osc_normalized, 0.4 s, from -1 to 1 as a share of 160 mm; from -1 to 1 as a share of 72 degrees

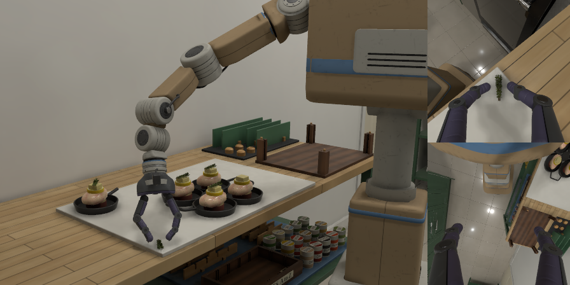R 281 29 536, 0 0 -100, 0 100 0, 126, tips 0 -74 146, 0 74 147. L -393 476 38, -37 -28 -89, -60 80 -1, 29, tips 0 23 146, 0 -23 147. Base. Camera -1359 -126 544, 88 42 -24, 43 -90 0

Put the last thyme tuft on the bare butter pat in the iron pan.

[0.003, 0.001, -0.001, 0.000, 0.000, 0.000, -1.00, 0.000, 0.000, 0.000, 0.000, 0.000, 0.000, 0.000, 0.005, -0.033, 0.000, 0.000, 0.000, 0.63, 0.000, -0.035, 0.000, 0.000, 0.034, 0.000, 0.000, 0.000, 0.000]
